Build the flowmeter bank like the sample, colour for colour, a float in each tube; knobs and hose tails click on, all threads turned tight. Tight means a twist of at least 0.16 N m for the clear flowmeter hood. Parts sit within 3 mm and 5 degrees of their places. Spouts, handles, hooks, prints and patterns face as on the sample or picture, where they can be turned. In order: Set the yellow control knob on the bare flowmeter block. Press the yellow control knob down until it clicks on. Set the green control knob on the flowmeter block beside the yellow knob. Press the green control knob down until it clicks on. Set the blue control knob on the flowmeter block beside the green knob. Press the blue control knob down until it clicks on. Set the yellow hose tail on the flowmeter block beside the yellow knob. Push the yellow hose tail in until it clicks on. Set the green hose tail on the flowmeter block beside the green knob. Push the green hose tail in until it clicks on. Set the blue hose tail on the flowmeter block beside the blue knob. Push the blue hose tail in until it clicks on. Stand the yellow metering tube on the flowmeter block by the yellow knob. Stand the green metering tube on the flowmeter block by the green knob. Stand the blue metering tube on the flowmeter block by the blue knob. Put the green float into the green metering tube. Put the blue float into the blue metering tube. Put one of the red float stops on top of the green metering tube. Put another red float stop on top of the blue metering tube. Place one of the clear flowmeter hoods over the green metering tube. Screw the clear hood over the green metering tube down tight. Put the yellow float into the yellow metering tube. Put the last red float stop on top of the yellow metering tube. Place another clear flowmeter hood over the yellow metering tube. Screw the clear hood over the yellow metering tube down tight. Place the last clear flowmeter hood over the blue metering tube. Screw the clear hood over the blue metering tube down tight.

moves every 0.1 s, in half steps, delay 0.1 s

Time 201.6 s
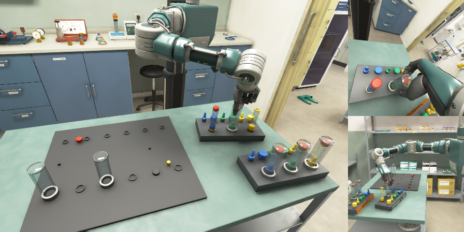C534 R564588397500600500548500588042t515518624i523575625m506575625r490540566l479539560e483533409

R501498504500502500500t500502500m500499500
R503498503500504500500t500505500i500496501m500496501
R501500504500504500500t500505500
R501500502498504501500t500505500i500495500m500495500
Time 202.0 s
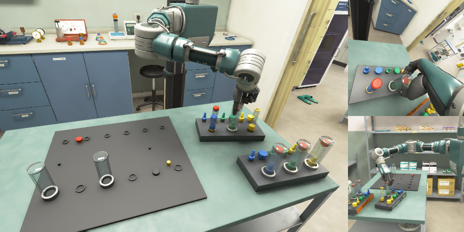C534 R564588398500600501549499587039t515520624i523574625m506574625r490540566l479539560e483533409

R501500504498506501500t500499500i500493500m500494500
R501498504500510500500i500494500m500494500
R501498504500526500500t500501500i500499500m500499500
R499500503500546500500t501512498i500498499m500498498r500500499l500500499
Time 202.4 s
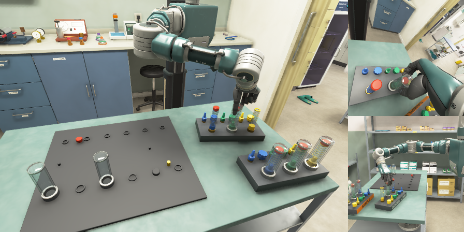C534 R564588398500600500553500585032t515520625i524568626m506568626r490540566l479539560e482533409

R498500501500556500500t502520496i499494498m500494497r500500497l500500497
R499498503500558500500t503524493i499490497m500490496
R501498504500558500500t503521494m500489496r500500497l501501497e454482507
R501498504499558498500t503521494i499489497m500487496r500500497
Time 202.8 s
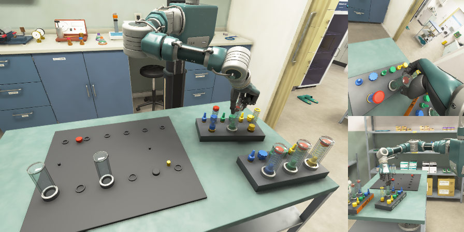C534 R564588397500600500580500561029t514525624i524568625m506569625r490540563l479539557e472533411

R501498504499558498500t503518495i499490497m500489496r500500497l501501498
R501498504500558500500t503516496i498492498m499490497r500500497l500500498
R501498502500558500500t505516496l500500498
R501498502500556500500t506518496i498491498m499488496r500501497l500500498e479470507
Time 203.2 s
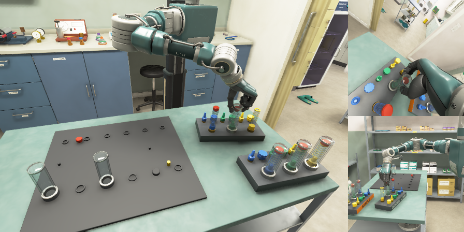C534 R564589398500600500597500523028t512525624i524567625m507569625r490540560l479540554e464528413

R501498502500544500500t508520495m500487496l500501498
R503498501500530500500t509521494i498489497m500487495
R501498502500522500500i498490497r499501499l500501499
R501500502500492500500t510522494m499487495l500501499
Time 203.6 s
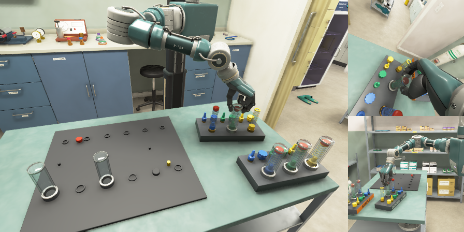C534 R564589398500600500600500493028t511525624i524566625m507569626r491541557l479541552e461524414

hold
Rt511522494r500501499
hold
hold
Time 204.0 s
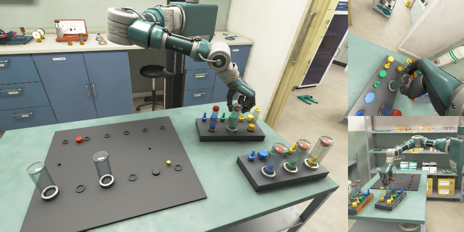C534 R564589397500600500600500497028t513525624i525566625m507569625r490542556l478542551e461524413

R499498504t505512498i498494499m499493498
R499496504t500501500i500499500m500499500
Rt500499500i500501500m500501500
R501494504t501499500i500501500m500501500
R501482504t501498500i500502500m500501500
R501468502t501498500i500502500m500502500
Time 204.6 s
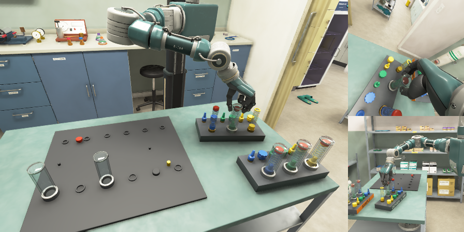C534 R564588398500600500600500496032t512523624i525568626m506571626r490542556l478542551e461524414

R498452501500502500500t501496499i500506499m500504499r500499502l500499501
R492442496500504500500t501498500i499505500m500503499r500498506l501498505
R477454487500510500500t501499500i499503500m500501500r500499505l500499504e474482511
R457474474500516500500l501498504e459488516
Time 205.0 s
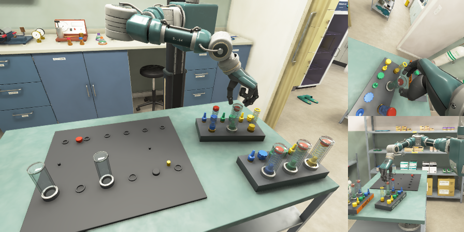C534 R564579397500600500600500495039t514520624i525573625m506574625r490541558l478541553e460521414

R436498461499524498500t501500500r500500502l501498503e446502522
R419516447499532498500r500500502l501499503e436508530
R411530444499534498500r500500502l500500502
R411536444498534501500r500500502
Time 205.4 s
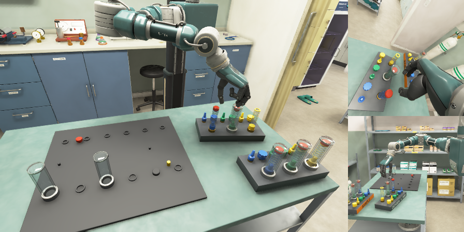C534 R551578389501600500598499479040t515520624i524574626m506574626r490541563l479539558e449520419

R414542445498534501500r500500502l500500501
R414546445500534500500l500500501
R414546445499534498500r500500501
R414548445497532499500e465512527
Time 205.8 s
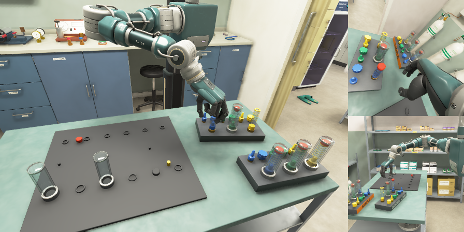C534 R533586377502600499589498455040t515520624i524574626m506574626r490541565l479539559e438525426

R416548446497532499500
R419548447498532501500
R421552449498532501500
R426554451498530501500
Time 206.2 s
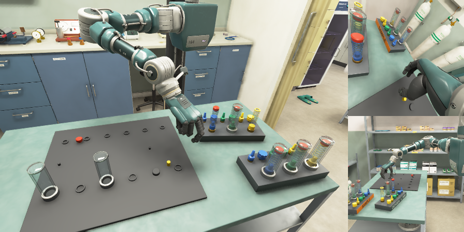C534 R515597365503600498577497436040t515520624i524574626m506574626r490541565l478539559e432528430

R443554464498522501500
R463550479498514501500
R482536491
R496522499
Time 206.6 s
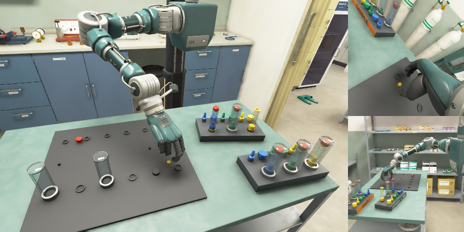C534 R502608356502600497565496424040t515520624i524574626m506574626r490541565l478539559e431531431

R501508504
R502502506500502500500
R501498504
hold
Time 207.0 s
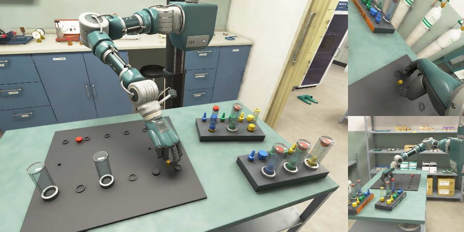C534 R501611356502600497564496423040t515520624i524574626m506574626r490541565l478539559e431532431

hold
R503498503
hold
hold
hold
R503498503
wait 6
R501506504t500505500i500494500m500494500
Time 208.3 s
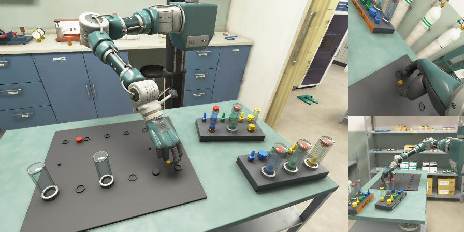C534 R501611356502600497564496423040t515520624i524574626m506574626r490541565l478539559e432532431

R501516504e506496494
R501522504i500494500m500494500e508498493
R503520503t500504500i500494500m500494500
R501514504i500494500m500494500
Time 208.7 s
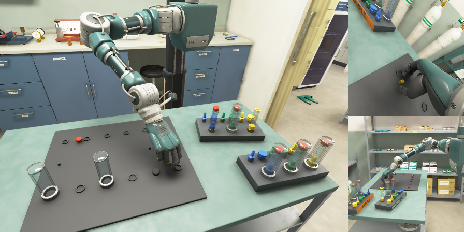C534 R502615356502600497564496423028t515524624i524567626m506567626r490541565l478539559e433531430

Rt500504500i500494499m500494499
R501500504t500504500i500494499m500494499
Rt500504500i500495500m500495500
Rt500504500m500495500
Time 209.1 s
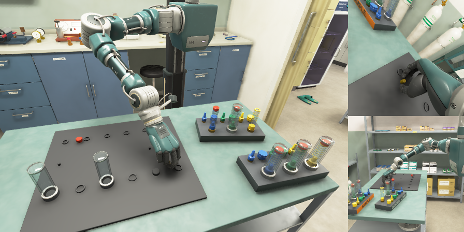C534 R502616356502600497564496423016t515529624i524559625m506559625r490541565l478539559e433532429

Rt500504500i500496500m500495500
Rt500505500i500495500m500495500
Rt500505500i500495500m500495500
Rt499500500m500499500
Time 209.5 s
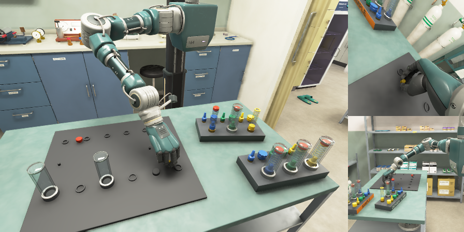C534 R502616356502600497564496423006t515533625i524555626m506554626r490541565l478539559e433532429

Rt500505499i499498499m500498499
Rt501507498m500498498r500500497l501501498
Rt501509498i499497499m500496498
R499500504r500500497l501500497
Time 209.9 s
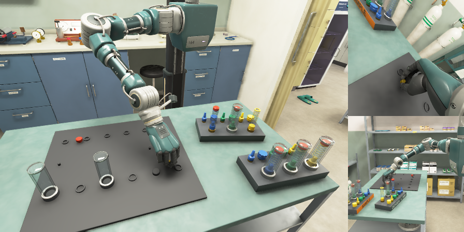C534 R502616356502600497564496423005t515534625i524555626m506554625r490541564l479539558e433532429

Rt501507498r500500497l500500498
Ri499495498l500500498
hold
Rr500501498l500501498
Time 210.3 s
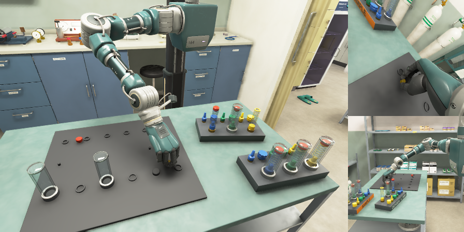C534 R501616356502600497564496423004t515534625i525554626m507553625r490541561l479540555e433532429

hold
R501492504
R502478506
R514460510
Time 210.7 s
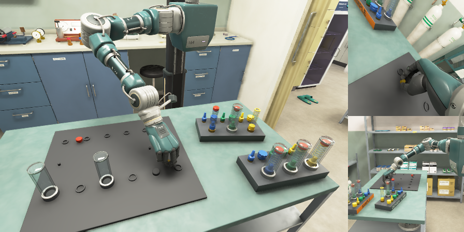C534 R501616356502600497564497423004t515534625i525554626m507553625r490542559l479541554e433532429

R534448520
R557442531500498500500
R576440542
R588442548500498500500
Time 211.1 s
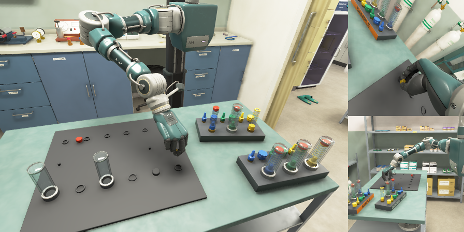C534 R509605360502600497564496423004t515534625i525554625m507553625r490542559l479541554e432530430

R593446551499498498500
R593448551e535484473
R591448551500498500500e539478472
R593446551e545476470
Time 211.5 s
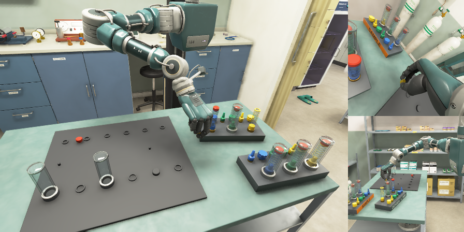C534 R528594370503600497565496424004t515534625i525554625m507553625r490542559l479541554e437527426

R594450553500498500500
R594450553500498500500
R594452553500496500500
R594454553
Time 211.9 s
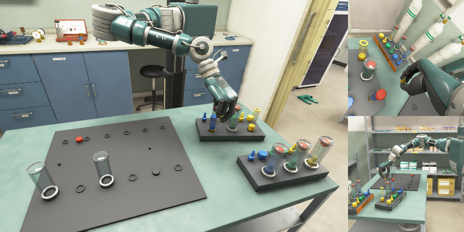C534 R548584380503600497566496425004t515534625i525554625m507553625r490542559l479541554e448523419

R596456552e579472471
R596460554500498500500e582472474
R599466555e590474478
R592480553
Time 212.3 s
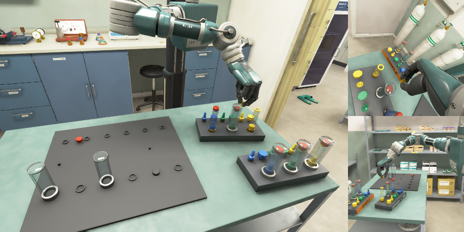C534 R568575390503600497567496426004t515534625i525554625m507553625r490542559l479541554e464518413

R581496544499498498500
R560516534
R537532521
R519536513
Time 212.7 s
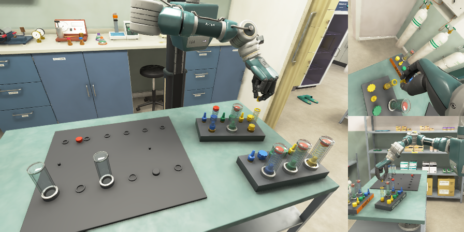C534 R583576398503600497568495427004t515534625i525554625m507553625r490542559l479541554e480517410

R506526506t502507498
R502512506
R501504504
hold
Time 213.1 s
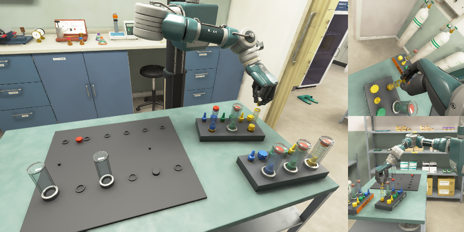C534 R584581399503600497568495427004t516534625i525554626m507553625r490542559l479541554e483520410

Ri498496499
R501498502t501506499i498497499m499497499r500500501
Rl500500501
Rm500498499
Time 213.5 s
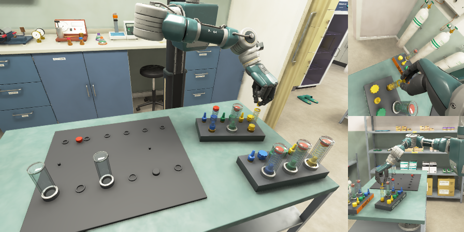C534 R584581399503600497568495427005t516534625i524555626m506552625r490541559l479541554e483520410

Rt501506498
hold
hold
hold
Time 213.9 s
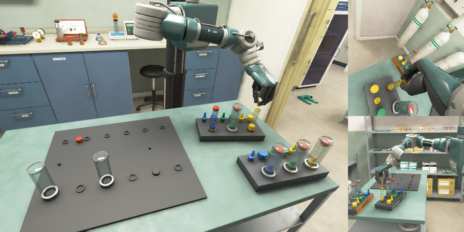C534 R584581399503600497568495427005t516534625i524555626m506553625r490542560l478541555e483520410

hold
R501510502e500498500
R502520499
R503522501
R501516502
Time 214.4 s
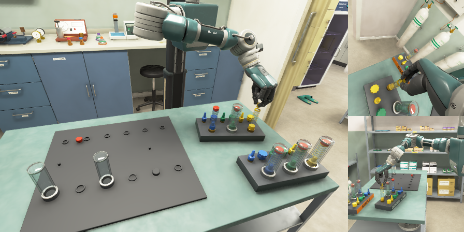C534 R584583399503600497568495427005t516534625i524555626m507553625r490542560l478541555e484520409

R501512504t500506499
R501510504
R501506504
hold
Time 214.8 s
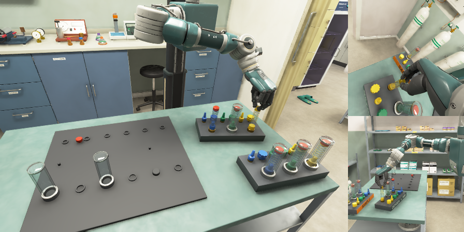C534 R584586399503600497568495427005t516534625i524555626m507553625r490542560l478541555e484522409

hold
Rt500504499i500497499
Rt500501500i500499500m500499500
Rt500499500i500501500m500501500
Rt500499500i499501500m500502500
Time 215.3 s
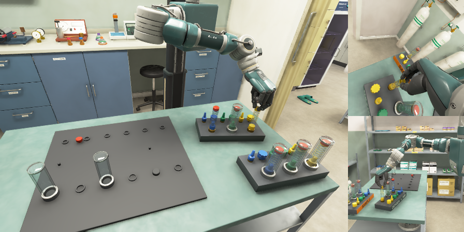C534 R584586399503600497568495427006t516534625i524555626m507553626r490542560l478541555e484522409

Rt500498500i499502500m500502500
Rt500498500i500503500m500503500
Rt500495500i500507500m500507500r500500501l500500501
Rt500491499i500511499m500513499r500499503l500499502
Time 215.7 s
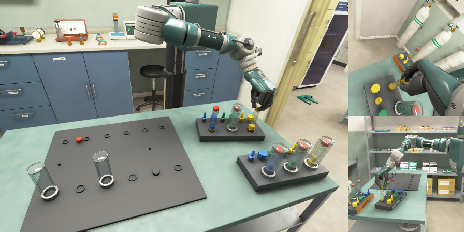C534 R584586399503600497568495427010t515531625i523557626m507556626r490542560l478541555e484522409

Rt500487499i500514499m500516499r500499504l501498503
Rt500492500m500512500r500499503l501499503
Rt500497500r500500502
Rr500500502l500500502
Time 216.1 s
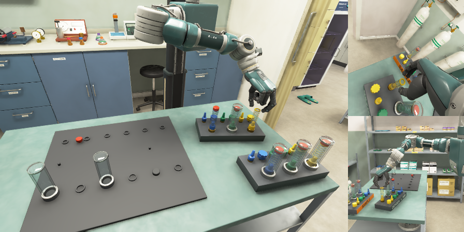C534 R584586399503600497568495427037t515520625i523572625m507572625r490540564l479539558e484522409

R501496502
R501484502
R499472503
R487462500
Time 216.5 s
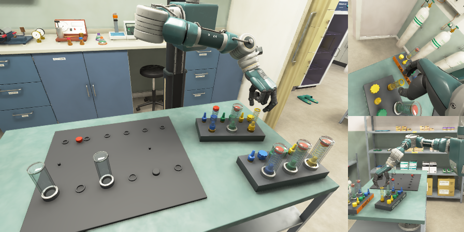C534 R584584398503600497568495427039t515520624i523573625m507574625r490540566l479539560e484521409

R470458493500504500500
R441464482500508500500
R418476475501510502500e418486513
R399490471501510502500e405496520
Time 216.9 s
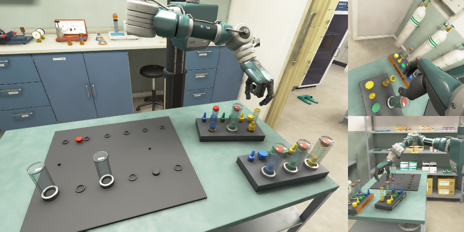C534 R576577396503600497565495424039t515520625i523573625m507574625r490540566l479539560e477518410

R395498470500512500500e399504526
R391508472500512500500e399512532
R394510473498512501500e403516537
R392512475499512503500e409514544
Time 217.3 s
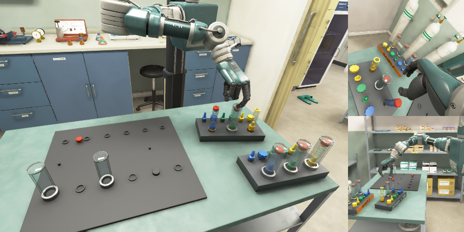C534 R553577389503600496559495419039t515520625i523573625m507574625r490540566l479539560e457518416

R391516478501512502500
R392516480501512502500
R392516482500512500500
R391518484500512500500
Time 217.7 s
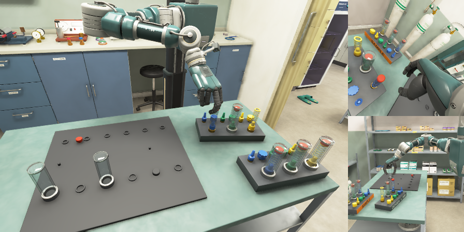C534 R530580384502600496552495414039t515520625i523573625m507574625r490540566l479539560e438522426

R391520484500512500500e426518569
R392522486501512502500
R392520486501514502500
R389522489501514502500
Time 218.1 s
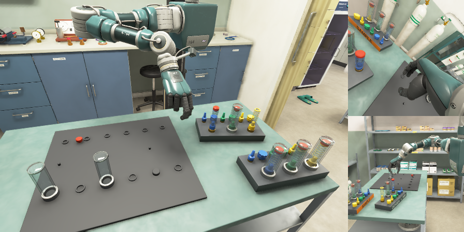C534 R507584381502600496544496410039t515520625i523573625m507574625r490540566l479539560e423526440

R389522491498512501500
R391522495498512501500
R391522497500512500500
R391522497500512500500
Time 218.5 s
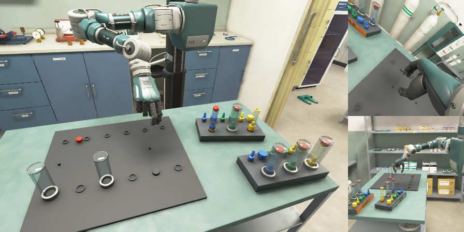C534 R484589379502600496535495407039t515520625i523573625m507574625r490540566l479539560e413531456

R389524497501512502500e474516568
R390524499501512502500
R391524503500512500500
R390524506500512500500
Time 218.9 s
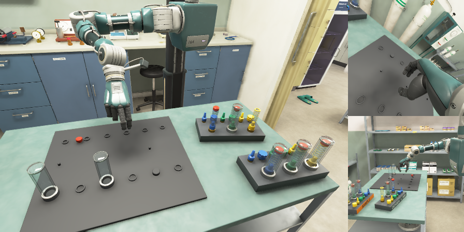C534 R461595378501600496528496404039t515520625i523573625m507574625r490540566l479539560e407533469

R390524506498512501500
R391526508498512501500e492510545
R393528509501512502500
R396530510501512502500
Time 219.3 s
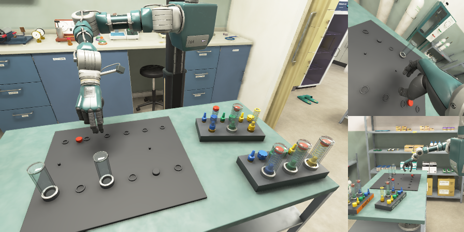C534 R438600379501600496519495402039t515520625i523573625m507574625r490540566l479539560e405534480

R403532512501512502500
R421534510500510500500
R446536508500506500500e501512502
R472530505e501512497
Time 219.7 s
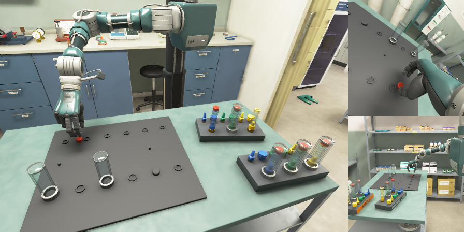C534 R419607381501600496512496401039t515520625i523573625m507574625r490540566l479539560e404535485

R492520503e501502496
Re501496489
hold
R504498501
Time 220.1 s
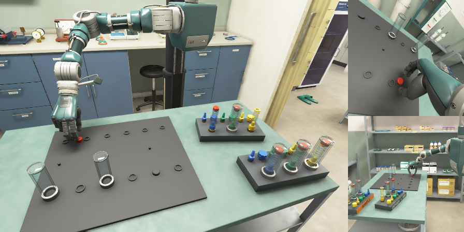C534 R416611381500600496511496401039t515520625i523573625m507574625r490540566l479539560e404536485

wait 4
R504498499
hold
hold
hold
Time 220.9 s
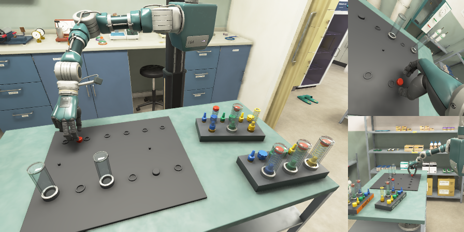C534 R416611381500600496511496401039t515520625i523573625m507574625r490540566l479539560e404535484

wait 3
R504510501t500506500i500496500m500495500
R507520502
R507526502t500505500i500496500m500495500
R504524501t500505500i500496500m500495500
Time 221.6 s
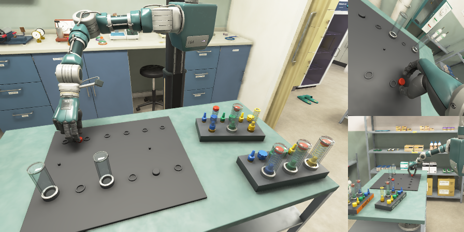C534 R417614381500600496511496401030t515525625i523570625m507570625r490540566l479539560e404535483

R503518501i500496500m500495500
R503508501t499504500i500496500m500495500
R503502503t499504500i500496500m500495500
Rt500504500i500496500m500495500
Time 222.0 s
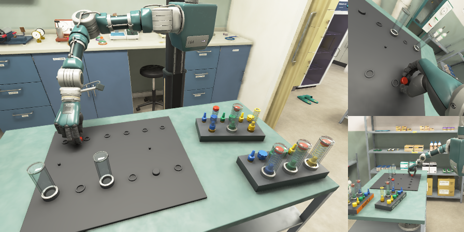C534 R417617381500600496511496401020t515530625i523565625m507564625r490540566l479539560e405535481

Rt500500499i500496500m499500500
Rt500500499i500496500m500501499
Rt500505499i500499500m500497499
Rt501512497i499498499m500493498r500500498l500500498
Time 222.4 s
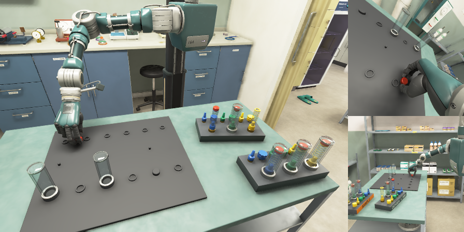C534 R417617381500600496511496401018t515529624i524561626m506563625r490540566l479539560e405535481

Rt501513497r500500497l501500497
Rt501513497i499496499
R503496501i499494498m500493497r500500497l501501497
R504486501r500500497
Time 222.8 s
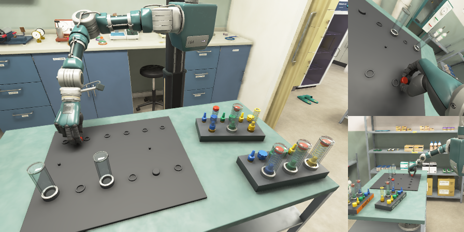C534 R417617381500600496511496401016t516532624i523563625m506562626r491540563l479539557e405535482

R509472501l500500498e499508511
R528462501t500513496r499500497l500500498e499502509
R552456497e500498500
R580458494r500501497l500501498e502498487
